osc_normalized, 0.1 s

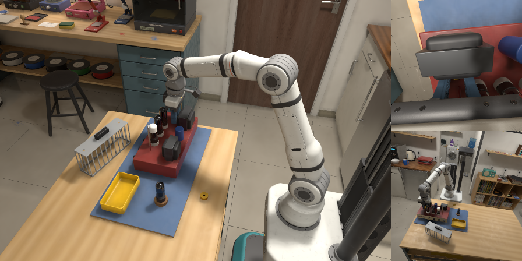R 579 -192 949, 3 -1 -100, 5 100 0, 25. Base. Camera 315 731 1698, 14 -75 -65, -98 -21 2

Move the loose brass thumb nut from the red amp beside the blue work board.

[0.001, -0.001, 0.092, 0.000, 0.000, 0.000, 0.74, 0.000, 0.000, 0.000]
